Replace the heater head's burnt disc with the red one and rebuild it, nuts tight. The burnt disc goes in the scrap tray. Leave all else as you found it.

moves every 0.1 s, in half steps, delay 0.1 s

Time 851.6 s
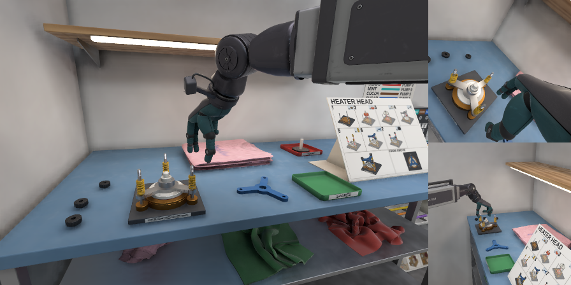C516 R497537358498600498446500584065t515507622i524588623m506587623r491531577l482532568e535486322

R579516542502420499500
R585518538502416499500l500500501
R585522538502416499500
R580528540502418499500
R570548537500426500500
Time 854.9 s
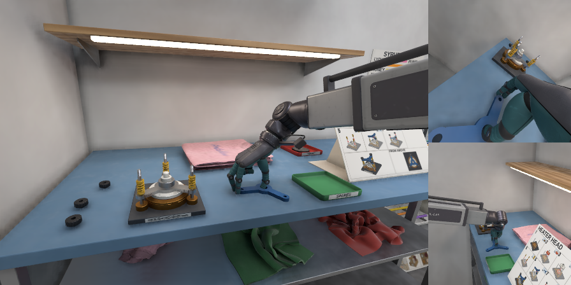C516 R530569376500600500402501478066t515505622i524585623m506587623r491532578l482532570e565512364

Rm500495500
R503504501m500495500
Rm500495500
Rt500501500m500499500
Rt501508500i500497500m500496499r500499498l501500499
Rt501515499i499493500m500493499r500499496l501499497
Rt501519498i499491500m500490498l502499496
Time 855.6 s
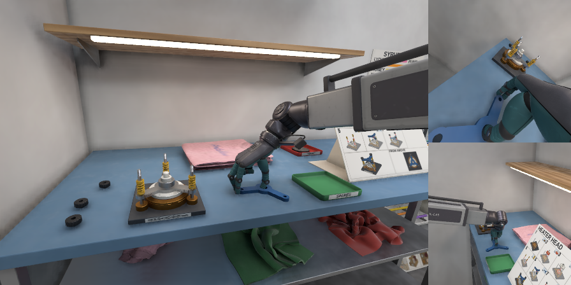C516 R530569376500600500402500478063t515506622i524584623m506583623r491531578l482532570e565512363

R500496500r500499496l502499496
R500484500t501519498i499490500m500487498r500499496l502500496
R501460502499502503500r500499496l501499496
R499434503r500499496l501499496
R489418500500510500500r500499496l501500496
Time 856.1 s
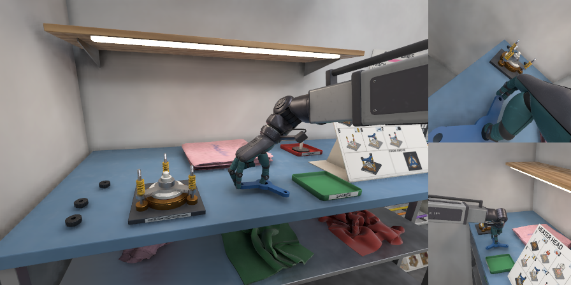C516 R529563376500600500402500479060t515508623i524583623m506582623r492530572l483530563e566509363

R471412498500524500500t500519497r500499496
R447418497500540500500r500499496
R425436495500556500500r500499496l500500498
R409456492500568500500
R400470492500574500500r500500496l500501499
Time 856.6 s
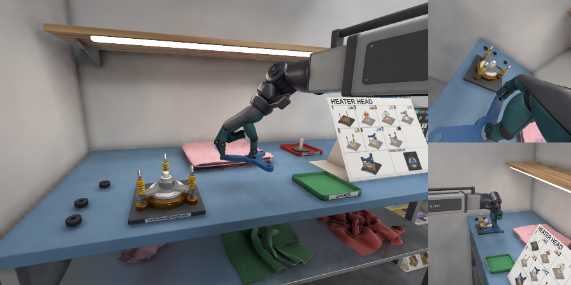C516 R516543374501600500401501514060t515508623i524583623m506583623r492528567l484530558e558491355

R398478492501578502500
R396480493501578502500
R396480491503578501500
R398482490503578501500
R405482494503570501500
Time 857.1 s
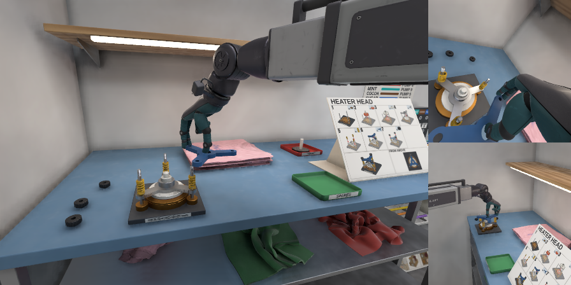C516 R488537372500600499435501576060t515508623i524583623m506583623r492528565l483531557e531486338

R419484495503560501500
R441496497502546499500
R465514499500528500500
R483520500500512500500
R494512500500504500500
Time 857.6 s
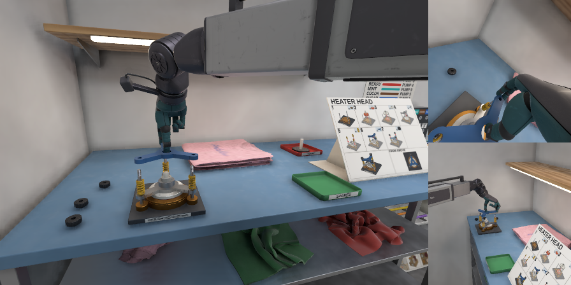C516 R472537370500600500473500596060t515508623i524583623m506583623r492528565l483531557e505485331

R501504502
hold
hold
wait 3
R501504504497500499500t499518497i500490500r500501498
R502508506
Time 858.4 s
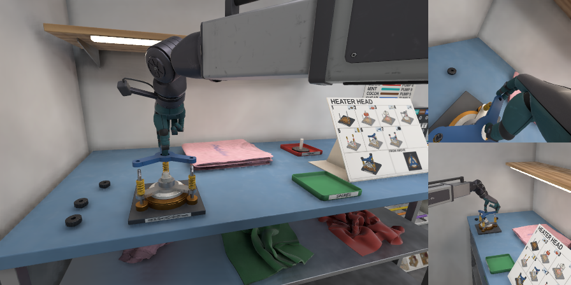C516 R471538370500600500473500596060t515508623i524583623m506583623r492528565l483531556e503486331

R502508506
R503508503499500498500
R503512501
R501514502
R501510502
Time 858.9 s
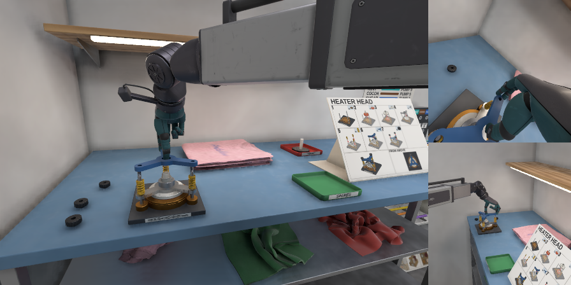C516 R471541371501600499474501596060t514508622i525583623m506583623r492529564l483531556e503488332

hold
hold
hold
R503492501t502517498i498489500
R503484501
R501480502
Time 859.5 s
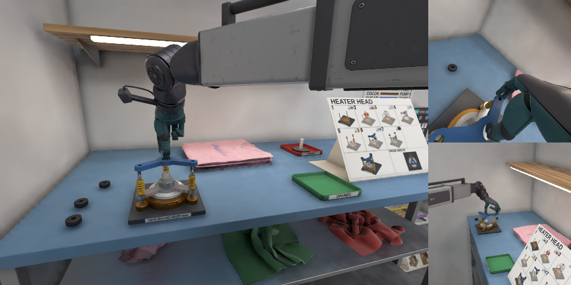C516 R472541370502600498474502596060t514509622i525583623m506583623r492529564l483531556e503489332

R501478502
R503484501
R503492503
R501496504
hold
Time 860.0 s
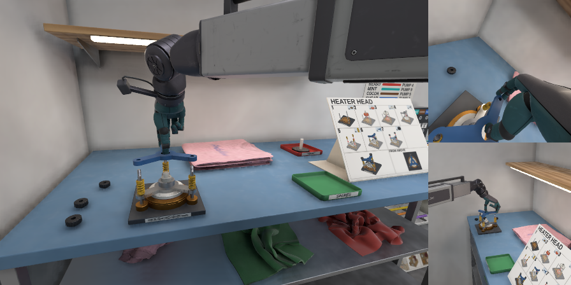C516 R472537370501600499473501596060t515508623i524583623m506583623r492529564l483531556e503486331

hold
hold
R503502501
R501506502500502500500
R501508502
R501510502
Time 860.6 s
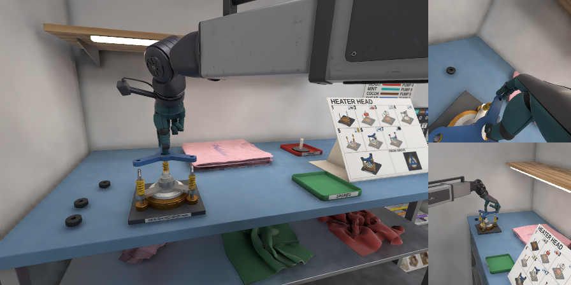C516 R471538371501600499474501597060t515508623i524583623m506583623r492529564l483531556e503486331

R503514501
R503516501
R501512502
R501506502
hold
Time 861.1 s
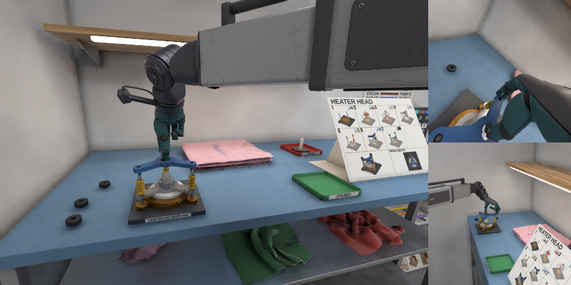C516 R471542370501600499474501597060t515508623i524583623m506583623r492529564l483531556e503489331

hold
hold
R501506502
R501514502
R503518503498500501500
R503520503
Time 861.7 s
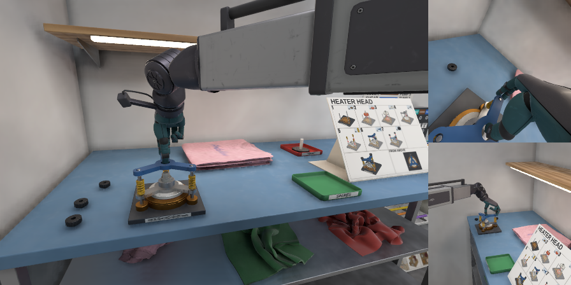C516 R471544370501600499474501597060t515508623i524583623m506583623r492529564l483531556e502491331

R501516502
R501508502
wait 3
Rt500509499i499495500m500494499r500500499
Rt501500500i500501500m500501500r500501500l500500499
Rt500499500r499500500l500500499
Rr500500499l500500501
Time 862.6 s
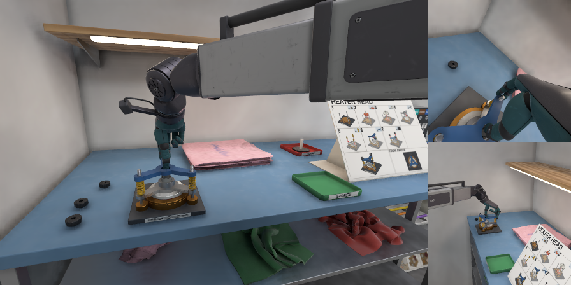C516 R471547371501600499474501597062t515507623i524585623m506584623r492529565l483531556e503494332

Rt500499500i500501500m500501500r500499500l500500501
R501498502t500499500
R501490502t500495500i500504500m500505500r500500501
R503482501t500496499i500506499m500507500r500501506l500499505
R503476501l500500509
R501472502t500500499l500501510
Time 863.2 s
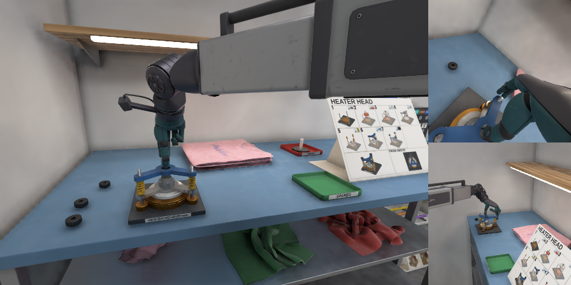C516 R471545370501600499474501597072t515502623i524589623m506589623r492529567l483531558e503492332

R501480502r499501503l500502508
Rr499501503l500501506
Rr499501503
Rr500501503
R501498504t500501500i499498500m500499499r500500503l500501502
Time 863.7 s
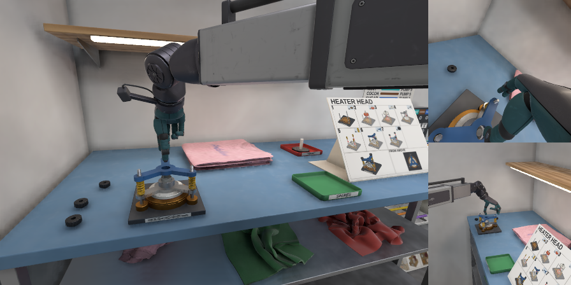C516 R471541370501600499474502597074t515502622i524592622m506592623r492531575l482532569e503489332

R501488504t500505501i499495501m500495500r500500502
R497476503t500508500i500492500m500492500
R482474505500496500500t500510500m500490500
R466478507500492500500t500509500i500496500m500495500
R449488511500490500500t500506500i500495500m500495500
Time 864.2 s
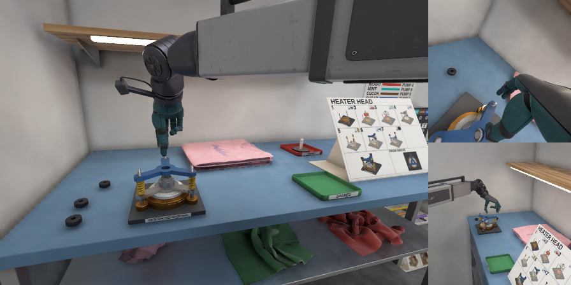C516 R469537371501600499473501596059t515510622i524584623m506584623r492531578l481532570e501485332

R432496513500488500500t500498500m500498500r500500499l501500500
R418500517501484502500t500503499i500493500m500495499r500499497l501500498
R410498518501482502500t500498500i500499500m500498500r499500500l501500500
R406500517501482502500t500502500
R406504517501482502500t500502500i500499500m500498500r500500501
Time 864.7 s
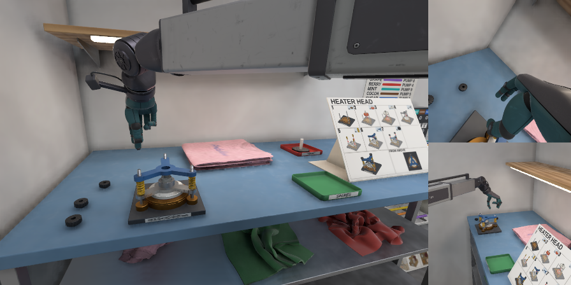C516 R450535374502600499461501592047t515515622i524577623m506578622r491531577l482532569e485484337

R410520518501482504500t500510499i499495500m500495499r501499497l501500498
R418538515500484504500t500501500i500501500m500501500r500500499l500500501
R438560511499488503500
R461578509501492502500r500501501
R482584505
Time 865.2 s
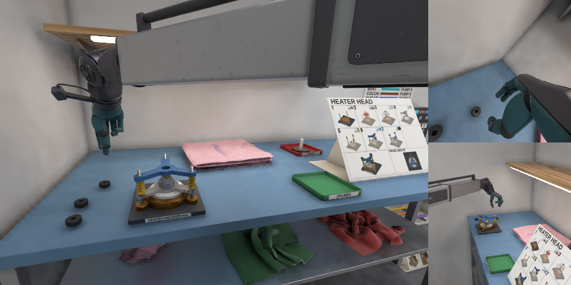C516 R427543378501600499448501585044t515518622i524578623m506578623r491531578l482532570e466491344

R496578501
R503560501
R503540501
R503522501
hold
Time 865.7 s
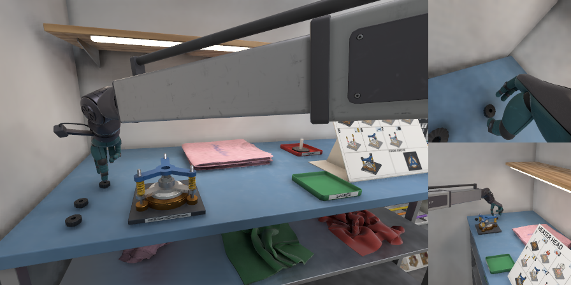C516 R424562378500600500447500585047t515516622i524579623m506579623r492532578l482532571e464507344

hold
hold
R501500502
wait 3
R501506502t500504500i500497500m500497500
R501512502t500506500i500495500m500495500
R501518502i500495500
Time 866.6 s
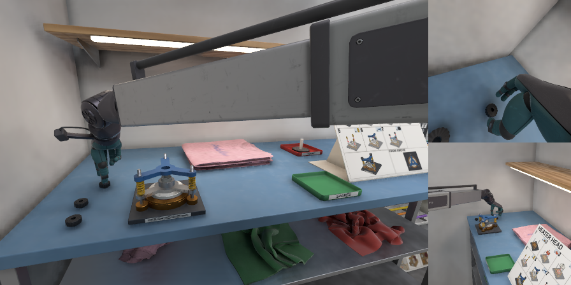C516 R424563378500600500447500585046t515517622i524578623m506578623r492532578l482532571e464509344

R500520500t500504500i500495500m500495500
R500518500t500503500i500495500m500495500
R501512502t500503500i500495500m500495500
R503506501t500504500i500495500m500495500
R503502501t500504500i500495500m500495500
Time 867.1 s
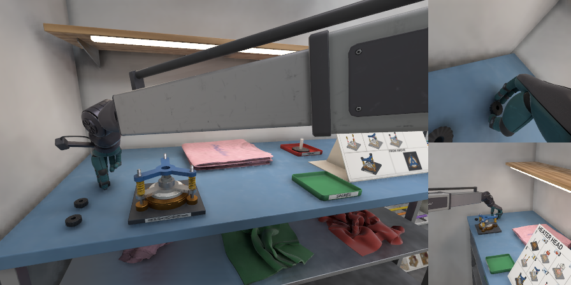C516 R424568378500600500447500585031t515524622i524570623m506570623r492532578l482532571e464513344

Rt500504500i500495500m500495500
Rt500504500i500495500m500495500
Rt500501500i500497500m500499500
Rt500508498i499497499m500497499r500499498l501500499
Rt501515495i499494498m500494497r500499496l501499497
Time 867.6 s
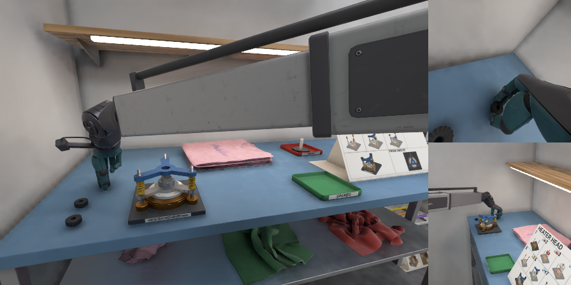C516 R424568378500600500447500585023t515526623i524564623m506565623r492532578l482532571e464513344

Rt502520493i499491498m500491496l502499496
R501498502t502518494i499491498r500499496l502499496
R501484502i498490498m499490496r500499496l502500496
R503466501r500499496l501500496
R504442500500498500500t502518494r500499496l501499496
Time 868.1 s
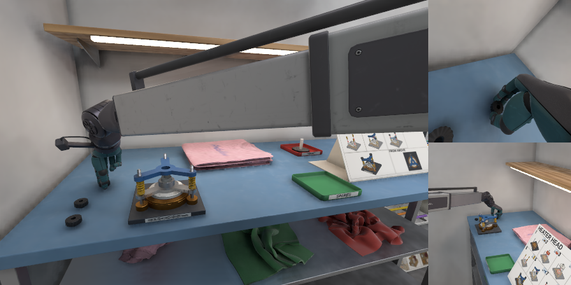C516 R424567378500600500447500585021t515528622i524564623m506565623r492530574l483531565e464512344

R506424500500492500500m500491497r500499496l501499496
R514410492500474500500r500499496
R527408481498452501500r500499496l500500498
R539430472498430501500r500499496
R545456467500416500500
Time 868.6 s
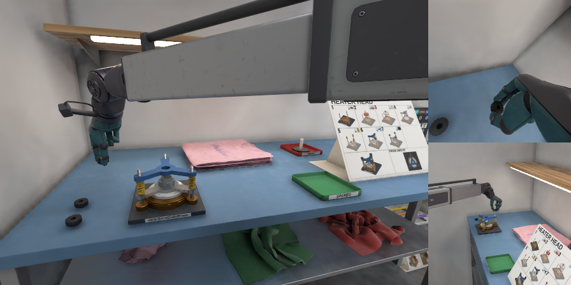C516 R427547375500600500431500573021t515528622i523564623m506565623r492529568l484530559e471494345

R548476464500408500500r500500497l501501499
R550484463498406501500
R550488463496408501500
R548490464496408501500r499500497l500501499
R548490464498406501500
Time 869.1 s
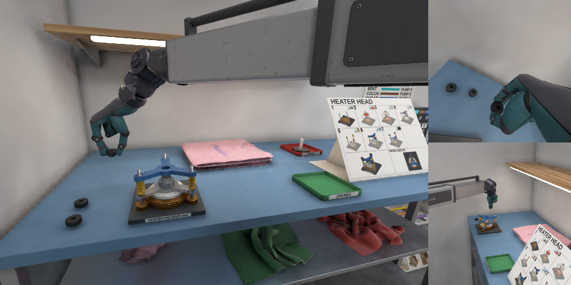C516 R440539365500600501400500499021t515528622i523564623m506565623r492528566l484531557e488488354

R548490464497406499500
R550488463497408499500
R550488463497408499500
R548488464497408499500
R547490467499410496500
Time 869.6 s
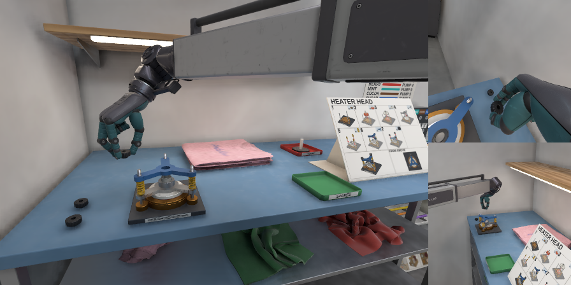C516 R452536355499600501435500424021t515528622i523564623m506565623r492528564l483531556e488485362

R540492471499422496500
R531496475497436497500
R522510485499452496500
R514522492499466498500
R506520498499480498500
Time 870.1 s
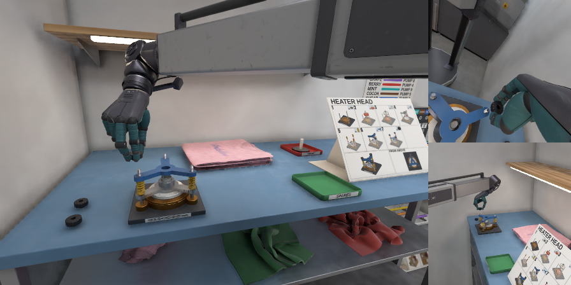C516 R462535347499600500496500400021t515528622i523564623m506565623r492528564l483531556e480484360

hold
hold
R503500501
hold
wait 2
R501502504
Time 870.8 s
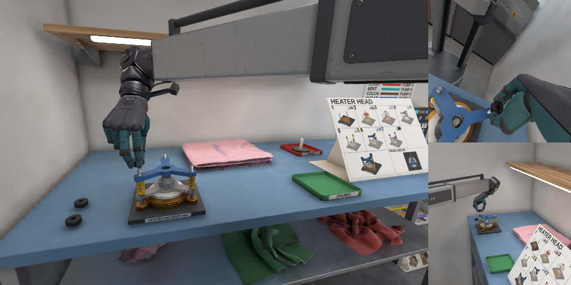C516 R462538347500600500505500400021t515528622i523564623m506565623r492528564l483531556e478487360

R502506506498500501500
R504510505
R503510503
R501510502
R501510502
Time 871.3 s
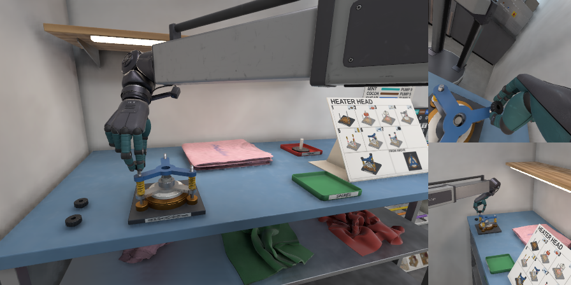C516 R463540347500600499504499400021t515528622i523564623m506565623r492528564l483531556e478488360

R503508501
hold
hold
hold
R501502502
R501504502
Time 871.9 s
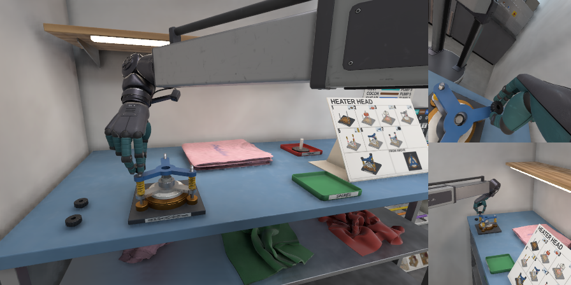C516 R463542347500600499505499400021t515528622i523564623m506564623r492528564l483531556e478490360

R503506501
R502506499500508500500
R500502500500548500500
R500502500500590500500
R500502500500612500500
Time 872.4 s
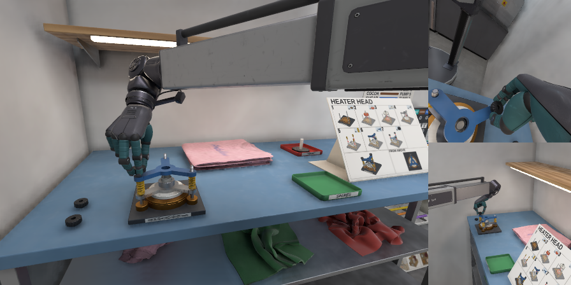C516 R462543347500600500481500402021t516528622i523563623m506564623r492528564l483531556e482491361

R501500502499616503500
R501500502499616503500
R499502503501616502500
R499502503501616502500
R501502504501616502500
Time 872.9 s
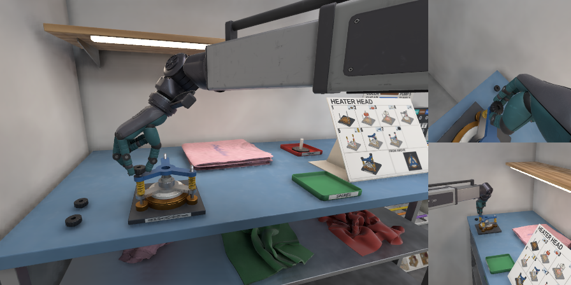C516 R462543347500600499405500470021t516528622i523563623m506564623r492528564l483531556e505491347

R501502504503614501500
R501502504503612501500
R501502504503610501500
R501500504502610499500
R501500504502612499500
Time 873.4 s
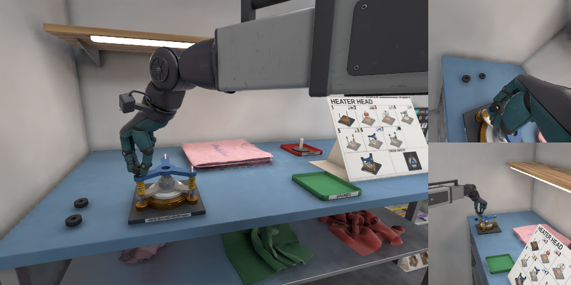C516 R462543347500600499426500567020t515528622i523563623m506564623r492528564l483531556e508491322

R504502505502616499500
R504500505502616499500
R503500503501618497500
R503500503500618496500
R503500503500616496500
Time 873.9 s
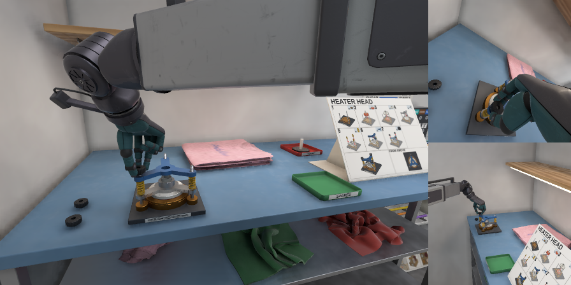C516 R462543348499600500524501597021t516528622i523563623m506564623r492528564l483531556e487491311

R505500502499616498500
R505500502499614498500t500518494i499492498r500501499
R503498503499578496500
R503498503499532496500
Rt501516495i499493499m500492497
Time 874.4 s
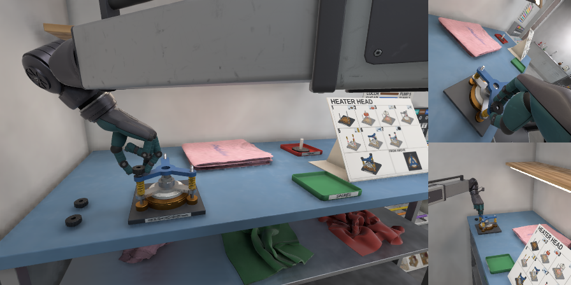C516 R462543348500600501590500544020t515528622i524563623m506564623r492529564l483531556e463491322

Rt502518495
Rt502516495i499494499m499493497
R503498501498498501500t501507498i499498499m499497499
R501498502498496501500t500500499i500501500m500501500r500499500
Rt500499500i500501500r500499500
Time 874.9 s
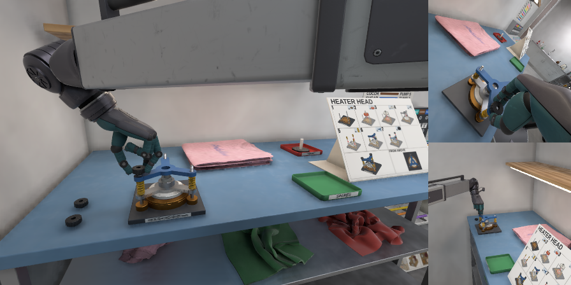C516 R462543348500600500590500544022t515526622i524563623m506564623r492529564l483531556e463491323

Ri500501500m500501500r500501500
Ri500501500m500501500r500501500
R501498502500496500500t500499500i500503500m500503500l500500501
R501498502500462500500t500496500i500507500m500506500r500500503l500500502
R501496502500416500500t500497500r499501507l500499506
R503496501501392502500t500499500r499501505l500500510
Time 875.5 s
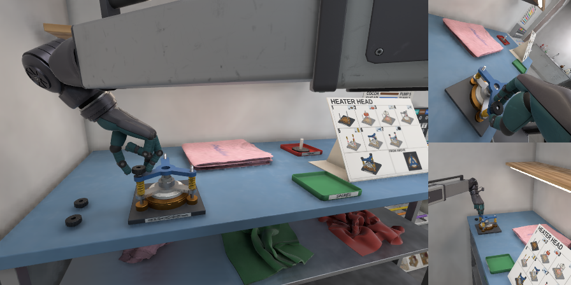C516 R462543348500600500584500554029t515524622i524567623m506568623r492529565l483531557e464491321

R503498501501384502500l500500505
R502500499501384502500r500501503l500500505
R502498499501384502500t500501500r500501503l500500505
R503498501501384502500r500501503
R503500501501384502500r500501503
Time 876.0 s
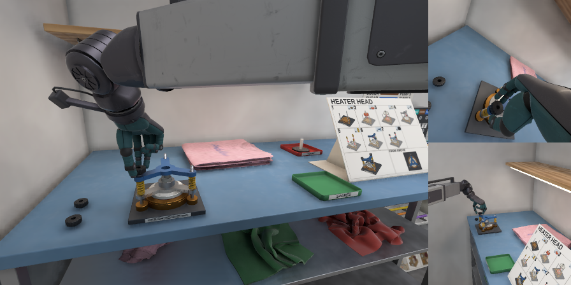C516 R462542347501600499495501600033t515523622i524571623m506572623r492531574l482530566e490490311

R503500503501386504500l500501502
R505498502500390504500r500500502
R505498502499392503500l500501502
R503498503499390503500
R501498504499388503500l500501501
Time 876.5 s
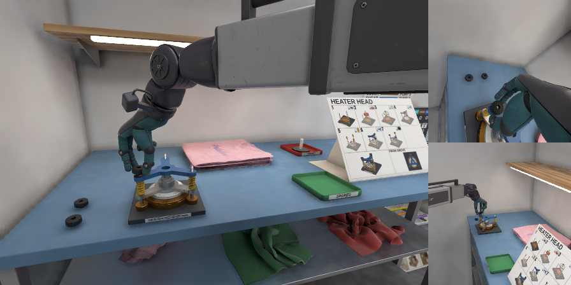C516 R462542347502600500411502546033t515523622i524571623m506572623r492531578l482531569e509490324

R502498506497386503500
R502498506497384503500
R501498504496384501500
R501498504498384501500
R504498505497384499500
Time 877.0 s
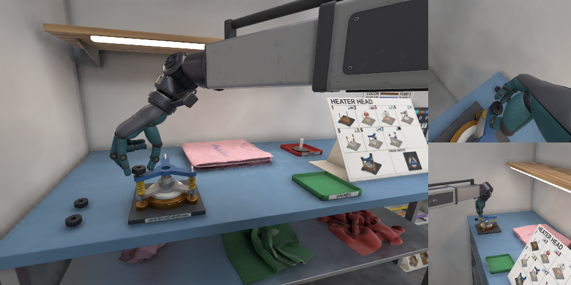C516 R462542347500600501416501445033t515523622i524571623m506572623r492531578l482532570e503490349

R504500505497384499500
R501502504497384499500
R501502502497414499500
R501500502497460497500
hold
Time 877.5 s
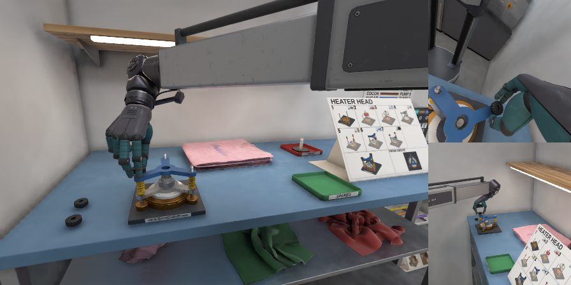C516 R463543347499600500500500400033t515523622i524571623m506572623r492531578l482532570e480491360

hold
Rt500503500i500497500m500498500
Rt500506500i500494500m500495500
Ri500494500m500495500
Rt500505500i500495500m500495500
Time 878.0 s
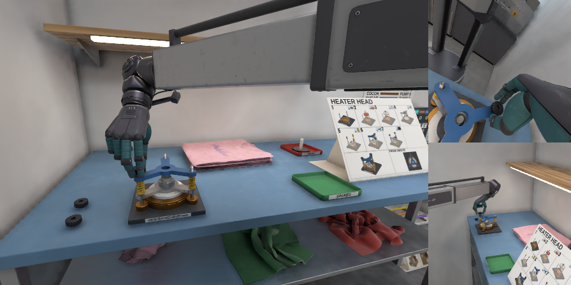C516 R463543347500600499505499400028t515526622i524568623m506569623r492531578l482532570e478491360

Rt501504499i500498500m500499500
Rt501510497i499496499m500496498r500499497l501500498
Rt502517494i499493498m500493497r500499496l502499496
Rt502518494i499492498m500492497r500499496
R501498502500510500500t502519493i499491498m500491497r500499496l502499496
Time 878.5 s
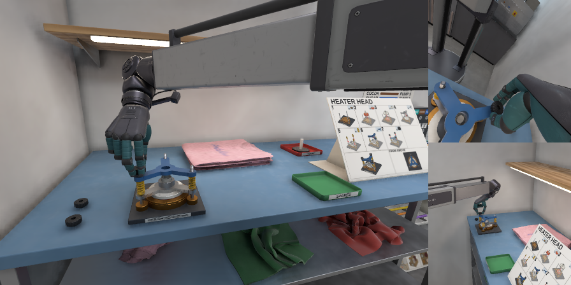C516 R463543347500600499505499400021t515529622i524564623m506566623r492531576l482532568e478491360

R503498501500552500500r500499496l501500496
R502500499501594502500t502518494i498491498r500499496l501499496
R502498499501612502500r500499496l501500496
R500498500500616500500r500499496l501500496
R500500500500618500500r500499496
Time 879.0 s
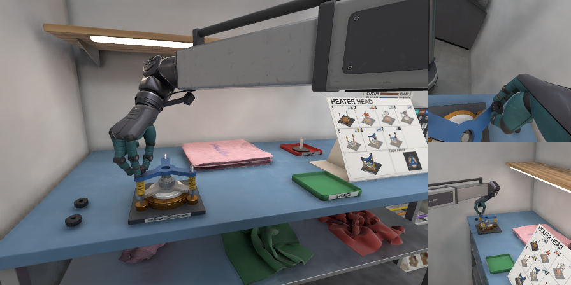C516 R463543347500600500450500414020t515529622i524563623m507566623r492529571l483530561e493491357

R501500502501616502500r500499496l500500498
R501500502501616502500r500500496l500500498
R501500502501616502500
R501500502503614501500
R501500502503610501500r500500497
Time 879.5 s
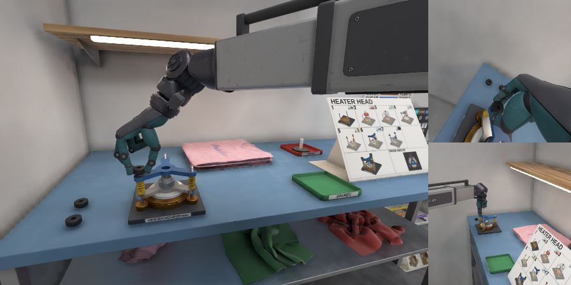C516 R462543347501600498400501504020t515529622i524563623m507566623r492528566l483531557e510491336

R501500502503610501500
R501500504502610499500
R501500504502612499500
R501500504502616499500
R501500504501616497500
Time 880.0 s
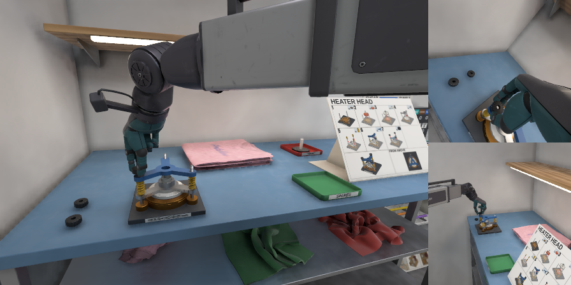C516 R462543347499600498452501588020t515530622i524563623m507566623r492528564l483531556e501491315

R501500504501616497500
R503500503501616497500
R503498503500618496500
R503498503499618496500
R503500503499610496500
